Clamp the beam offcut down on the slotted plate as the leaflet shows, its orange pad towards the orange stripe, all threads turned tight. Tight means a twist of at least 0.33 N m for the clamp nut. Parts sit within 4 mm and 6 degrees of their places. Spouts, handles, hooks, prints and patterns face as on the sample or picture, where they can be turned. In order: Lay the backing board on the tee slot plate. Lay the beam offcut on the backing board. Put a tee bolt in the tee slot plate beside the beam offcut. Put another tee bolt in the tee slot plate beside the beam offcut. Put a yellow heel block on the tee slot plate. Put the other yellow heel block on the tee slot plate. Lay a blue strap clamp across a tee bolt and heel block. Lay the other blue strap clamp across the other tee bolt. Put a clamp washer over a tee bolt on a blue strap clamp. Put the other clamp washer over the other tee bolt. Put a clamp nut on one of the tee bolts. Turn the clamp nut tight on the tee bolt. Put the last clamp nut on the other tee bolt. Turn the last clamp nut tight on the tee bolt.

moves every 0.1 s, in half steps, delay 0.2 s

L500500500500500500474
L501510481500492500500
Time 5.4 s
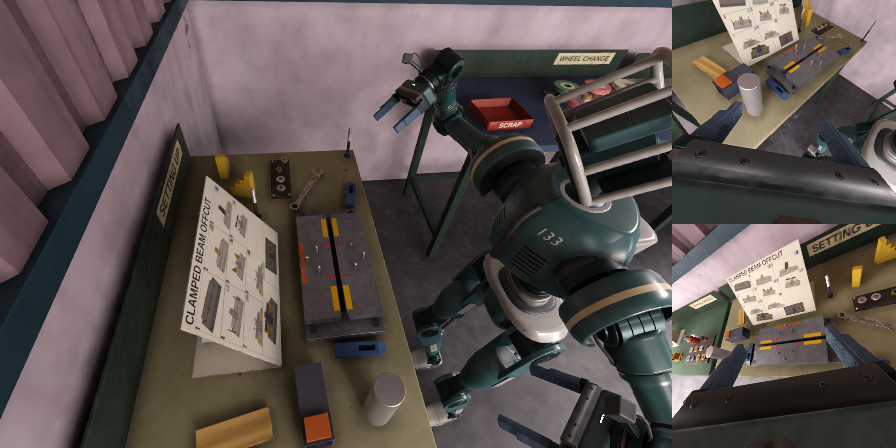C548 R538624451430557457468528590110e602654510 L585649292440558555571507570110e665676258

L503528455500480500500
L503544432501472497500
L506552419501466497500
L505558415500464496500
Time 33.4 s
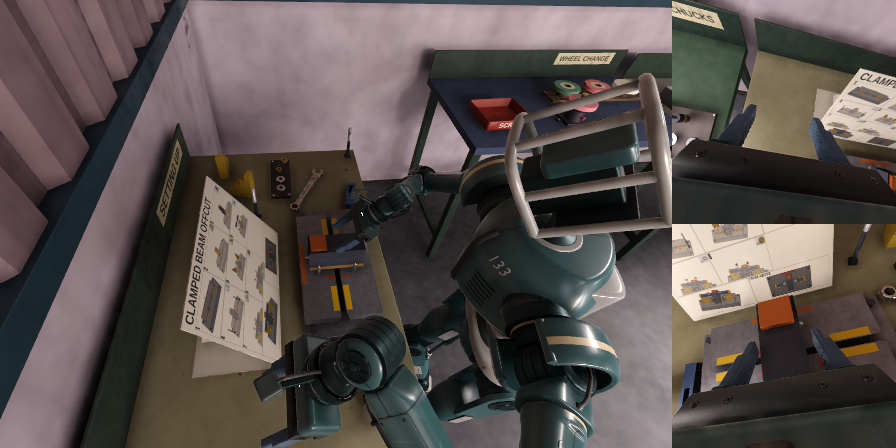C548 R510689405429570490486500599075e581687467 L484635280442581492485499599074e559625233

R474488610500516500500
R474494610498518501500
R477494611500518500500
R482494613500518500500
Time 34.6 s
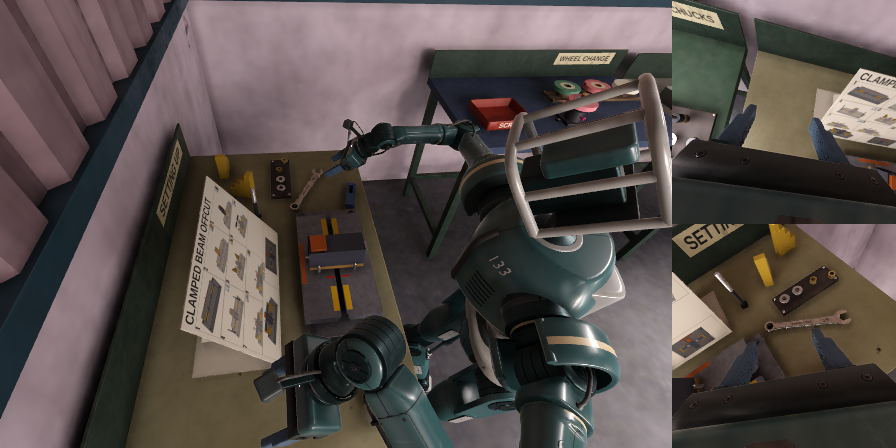C548 R503681472431570517524500597075e611655488 L484635280442581492485499599074e559625233

R515494615500522500500
R520494615501522502500
R525494612503524501500
R531494611502524499500
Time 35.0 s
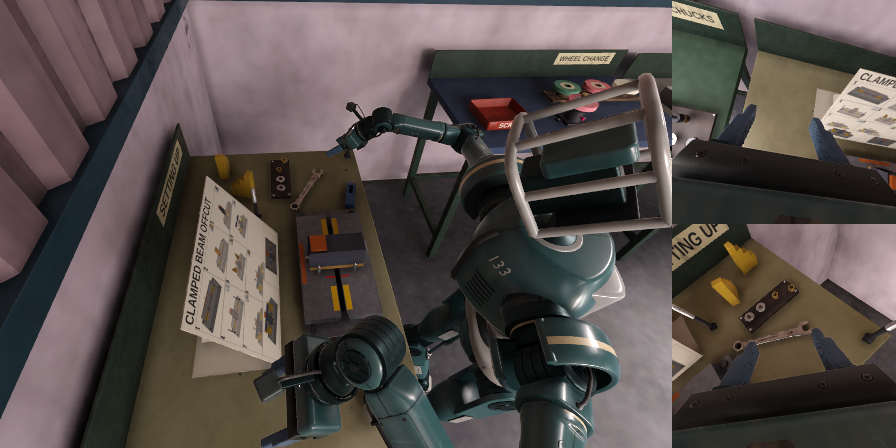C548 R506679500435570529540500591075e615657488 L484635280442581492485499599074e559625233

R539494608502524499500
R548496604502524499500
R555500600502524499500
R557508592500524500500
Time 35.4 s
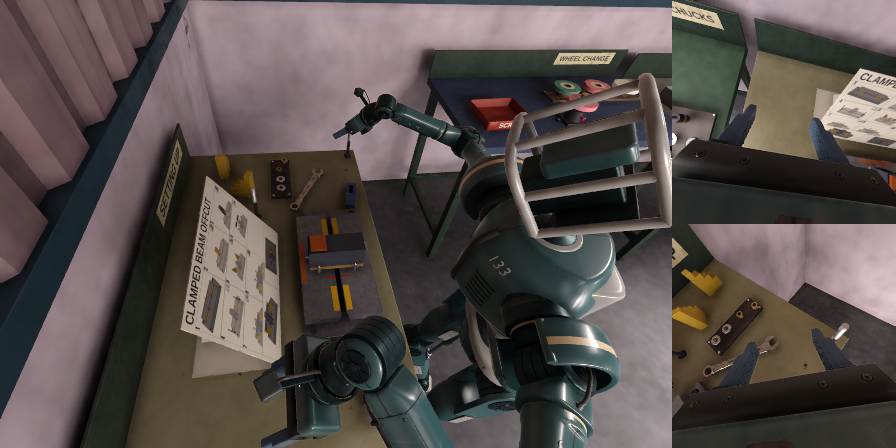C548 R514678524441570541556499583075e616661487 L484635280442581492485499599074e559625233

R540524572500518500500
R517536548502510499500
R504526523
hold
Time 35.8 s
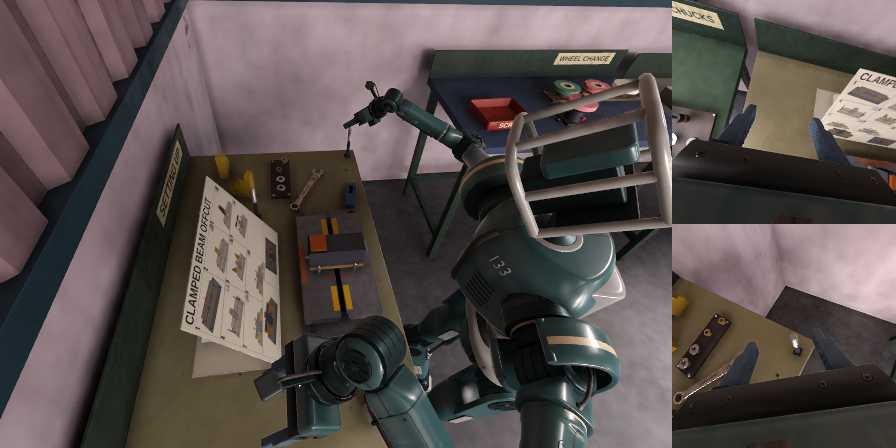C548 R524681541448570548567499574075e618665485 L484635280442581492485499599074e559625233

hold
hold
hold
hold
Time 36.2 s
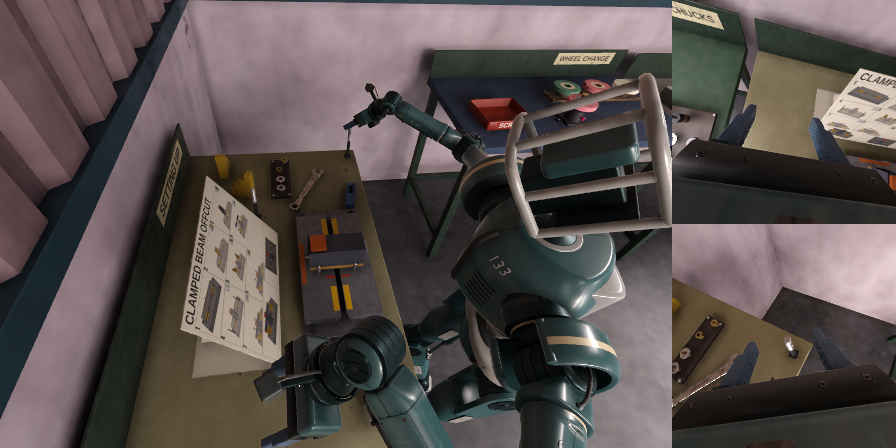C548 R524683543448570550568498574075e618665485 L484635280442581492485499599074e559625233

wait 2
R490532510500502500460
R482562521498502501500
R481566524
R485550515e489498501
R492526507
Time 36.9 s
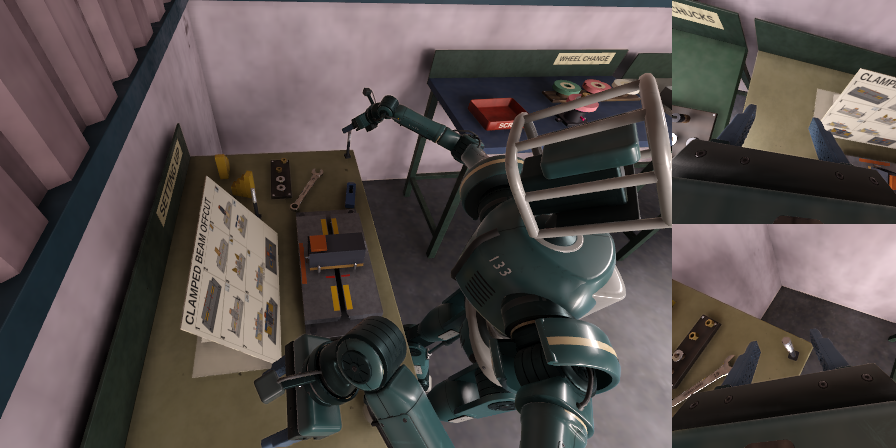C548 R522690545449570550568498573066e617665485 L484635280442581492485499599074e559625233

hold
hold
hold
R500502500500500500465
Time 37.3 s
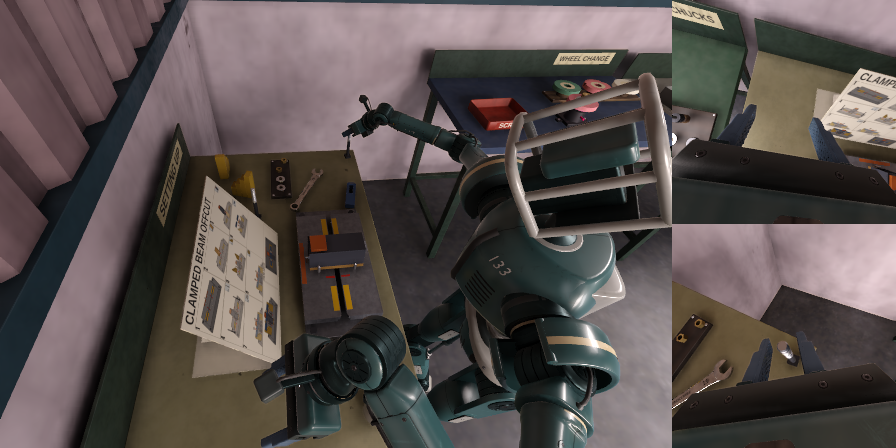C548 R520697547449570550568499573035e615665485 L484635280442581492485499599074e559625233

hold
hold
hold
hold
hold
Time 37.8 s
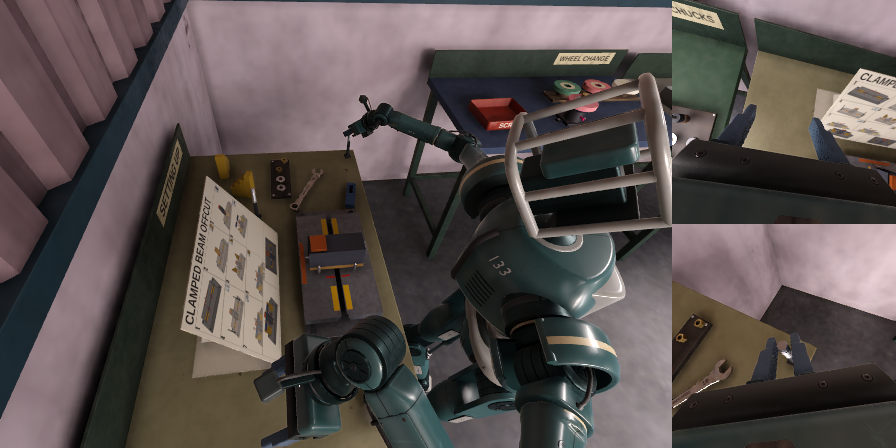C548 R520697547448570550568499573015e615665485 L484635280442581492485499599074e559625233

hold
hold
R499478494500498500500
R497458486500494500500
R489458460500482500500
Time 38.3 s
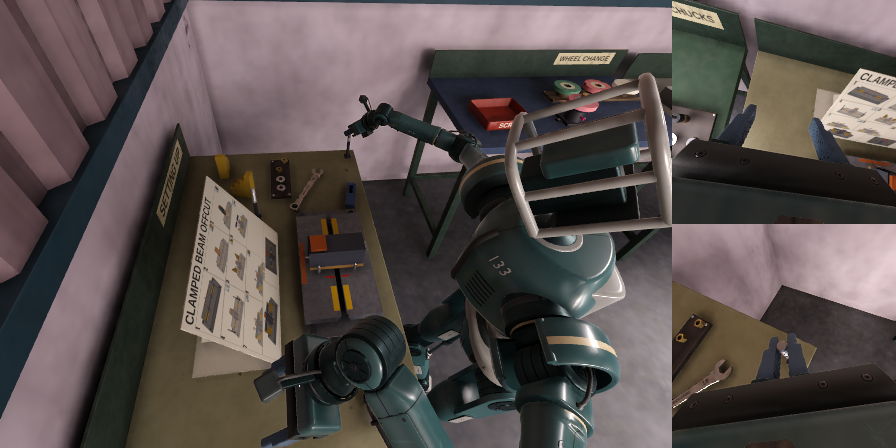C548 R520697547449570549568499573012e615665485 L484635280442581492485499599074e559625233

R483472432500470500500
R480484418501464502500
R479488416501462502500
R480490418500462500500
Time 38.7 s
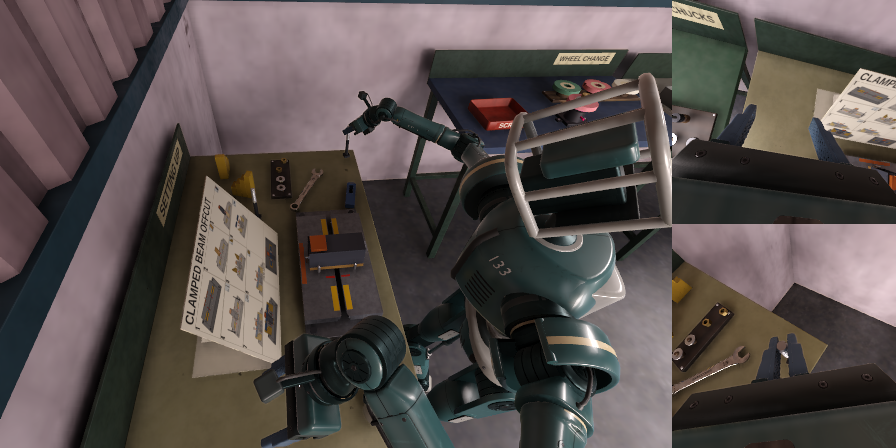C548 R518689537441570541556498583012e617664485 L484635280442581492485499599074e559625233

R480490418500464500500
R481490417500464500500
R481490417500462500500
R481490417500462500500
